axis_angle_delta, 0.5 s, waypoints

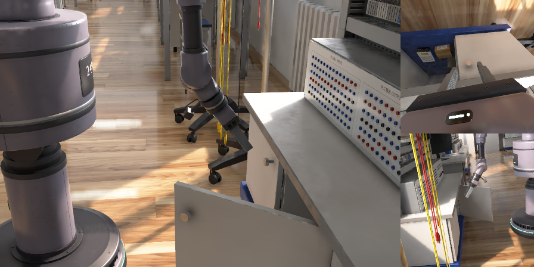R 573 70 532, 55 14 -82, -19 98 4, 56. Camera 324 -1034 1046, 10 91 -40, 99 -11 1

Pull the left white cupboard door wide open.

position: 3.6 2.0 -3.8; rotation: 0.15 -0.66 -0.74 15.2
